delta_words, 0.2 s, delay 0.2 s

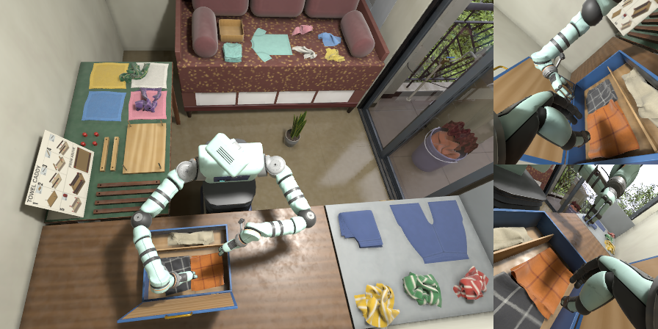R -148 1407 111, 0 100 0, 98 0 20, 24, tips 13 21 104, 18 58 105, 4 58 105. L 23 1358 228, -15 98 -9, 85 17 50, 22, tips 13 -22 104, 18 -57 105, 4 -57 105. Base. Camera 1580, 8 89 45, 100 -9 0

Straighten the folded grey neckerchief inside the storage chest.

R left 19 down 15 near 4 ccw 1 open 4t500498500i500502500m500502500 L right 0 close 1t500500500i500499500m500500499 B500500500
